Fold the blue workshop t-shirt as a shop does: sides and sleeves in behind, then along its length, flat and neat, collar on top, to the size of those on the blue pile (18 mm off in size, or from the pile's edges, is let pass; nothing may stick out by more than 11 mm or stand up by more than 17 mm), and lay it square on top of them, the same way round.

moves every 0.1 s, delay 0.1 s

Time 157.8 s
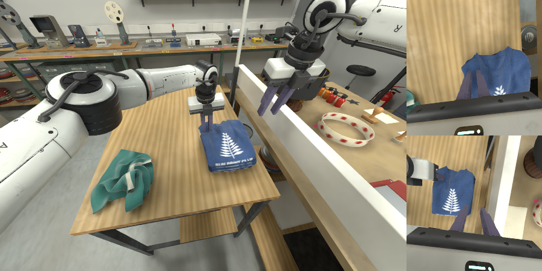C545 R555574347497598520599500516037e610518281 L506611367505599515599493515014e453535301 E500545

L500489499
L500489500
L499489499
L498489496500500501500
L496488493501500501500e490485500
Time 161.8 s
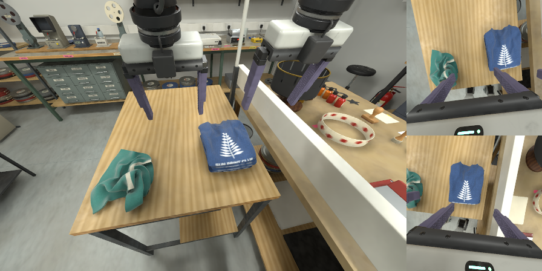C545 R544554329497598517599500516120e607507278 L483558323497598518599500516117e415496283 E500545

R496493494 L494490489
R497494495 L495492491
R498497497499500500500 L497495495
hold
hold
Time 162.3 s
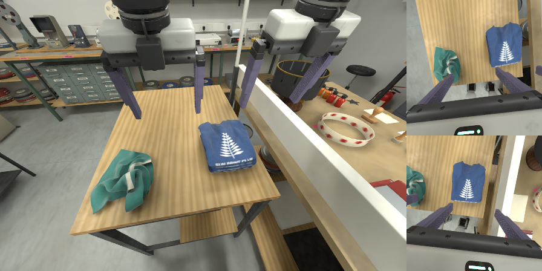C545 R542552327497598517599500516128e606506278 L480554320497598517599500516128e413495281 E500545

hold
hold
hold
hold
hold
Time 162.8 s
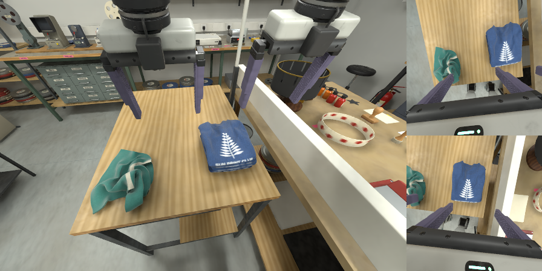C545 R542552327497599517599500516128e606506278 L480554320497598517599500516128e413495281 E500545

hold
hold
hold
hold
hold
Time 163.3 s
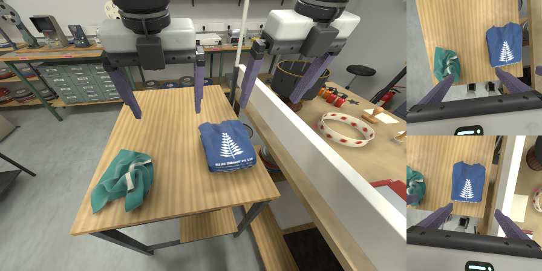C545 R542552327497599517599500516128e606506278 L480554320497598517599500516128e413495281 E500545

done
